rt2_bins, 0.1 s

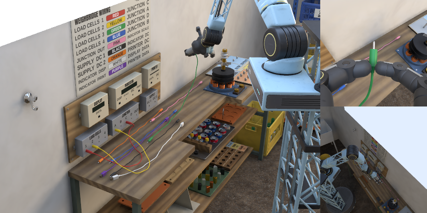R 366 -652 1149, 23 -75 -61, -94 -34 7, 5, tips 0 -16 159, 30 94 177, 0 12 161, -30 94 176. Base. Camera 536 1766 2041, 1 -89 -45, -100 -1 1

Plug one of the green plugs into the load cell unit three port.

0 128 128 128 128 128 128 255 128 128 128 128 128 128 128 128 128 128 128 128 128 128 128
